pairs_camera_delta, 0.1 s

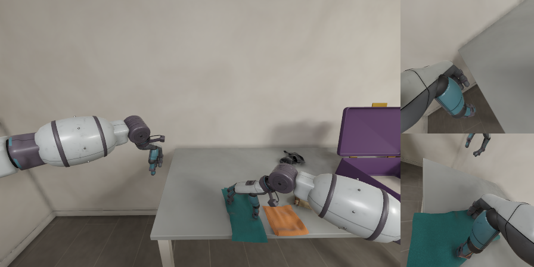R 190 334 655, -1 91 41, -77 -27 57, 96, tips 21 0 154, 30 117 154, 6 116 154. L -221 169 720, 0 97 25, -3 25 -97, 56, tips 21 -20 153, 30 -96 154, 6 -97 154. Base. Head 0 24. Camera 1392, 0 -91 -41

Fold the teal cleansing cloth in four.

R: position x=+0 y=+4 z=-1 rotation rx=+0.0 ry=+0.9 rz=+0.4 grip=+9 thumb thumb_x=+1 thumb_y=-6 thumb_z=-1 index index_x=+0 index_y=+1 index_z=+0 middle middle_x=+0 middle_y=+5 middle_z=+0 | L: position x=+0 y=+0 z=+1 thumb thumb_x=+0 thumb_y=+0 thumb_z=+0 index index_x=+0 index_y=+0 index_z=+0 middle middle_x=+0 middle_y=+0 middle_z=+0 | base forward=+0 left=+0 turn_left=+0.0
